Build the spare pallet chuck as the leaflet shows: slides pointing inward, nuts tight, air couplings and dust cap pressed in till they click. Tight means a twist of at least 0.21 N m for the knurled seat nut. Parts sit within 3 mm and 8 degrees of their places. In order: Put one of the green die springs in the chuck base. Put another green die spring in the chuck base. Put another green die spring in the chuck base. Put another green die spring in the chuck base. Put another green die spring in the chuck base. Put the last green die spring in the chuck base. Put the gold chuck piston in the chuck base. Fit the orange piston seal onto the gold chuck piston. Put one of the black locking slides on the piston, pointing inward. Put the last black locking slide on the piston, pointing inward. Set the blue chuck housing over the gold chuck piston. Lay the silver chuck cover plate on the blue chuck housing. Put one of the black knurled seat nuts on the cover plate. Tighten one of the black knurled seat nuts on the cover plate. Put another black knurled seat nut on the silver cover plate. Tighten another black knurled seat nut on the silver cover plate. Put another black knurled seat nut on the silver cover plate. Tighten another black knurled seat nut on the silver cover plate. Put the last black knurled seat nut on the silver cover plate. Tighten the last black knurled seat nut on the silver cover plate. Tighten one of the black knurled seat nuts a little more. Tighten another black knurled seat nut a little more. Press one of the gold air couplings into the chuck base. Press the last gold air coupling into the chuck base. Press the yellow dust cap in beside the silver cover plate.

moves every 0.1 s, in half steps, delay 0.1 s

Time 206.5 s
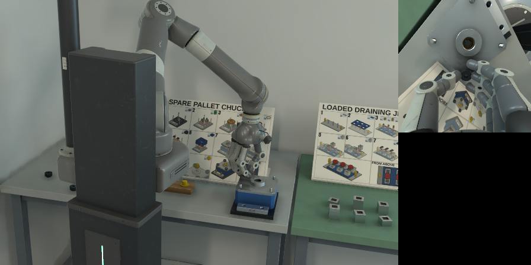C520 R548681664497600499411497455021t500480675i530513676m500525679r470514676e469556677

R500500497500580500500t500504499i500503501r500502501
R499500499500546500500t500503499r500502501
Rt500503499m500493498r500502501
Rt500502499i500502500
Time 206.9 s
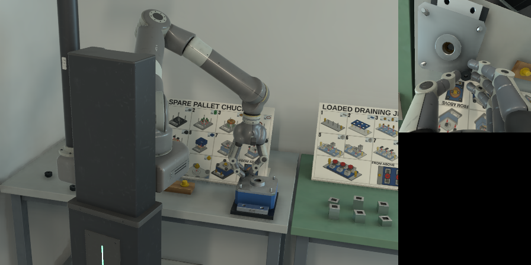C520 R548681664497600500400497503022t500479676i530515677m500524679r470516677e465565682

Rr500502500
Rt500502499i500501500m500495499r500501500
R500500500500498500500t500501500i500499500m500499500r500500499
R500500500500496500500t500499500i500499500m500501500r500499500
R500498500500492500500t500498500i500501500m500502500r500502500
